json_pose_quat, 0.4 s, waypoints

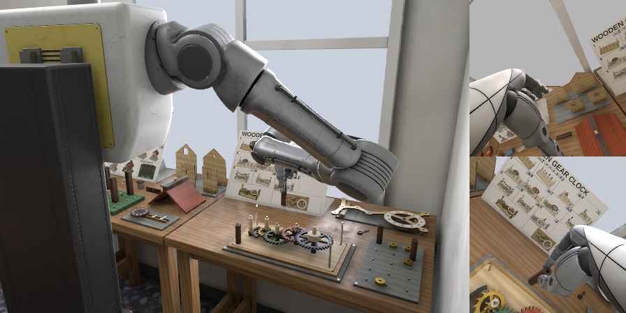R 529 -303 165, 0 0 -100, 100 -4 0, 4, tips 16 37 133, 17 65 135, 7 49 68, -11 46 60. L 649 202 370, 0 0 -100, -100 0 0, 104, tips 9 10 133, 25 -112 135, 6 -113 135, -11 -113 131. Base. Camera -565 -525 607, 90 32 -29, 33 -94 -2
{"right": {"position": [0.529, -0.303, 0.165], "rotation": [0.000, -0.721, -0.693, 0.000], "gripper": 0.004, "thumb": [0.016, 0.037, 0.133], "index": [0.017, 0.065, 0.135], "middle": [0.007, 0.049, 0.068], "ring": [-0.011, 0.046, 0.060]}, "left": {"position": [0.649, 0.202, 0.370], "rotation": [0.000, 0.707, -0.707, -0.001], "gripper": 0.104, "thumb": [0.009, 0.010, 0.133], "index": [0.025, -0.112, 0.135], "middle": [0.006, -0.113, 0.135], "ring": [-0.011, -0.113, 0.131]}, "base": [0.000, 0.000, 0.000]}

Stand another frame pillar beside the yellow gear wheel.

{"right": {"position": [0.539, -0.208, 0.154], "rotation": [0.001, -0.676, -0.737, 0.002], "gripper": 0.000, "thumb": [0.017, 0.048, 0.130], "index": [0.019, 0.053, 0.131]}, "left": {"rotation": [0.001, 0.707, -0.707, -0.001]}}
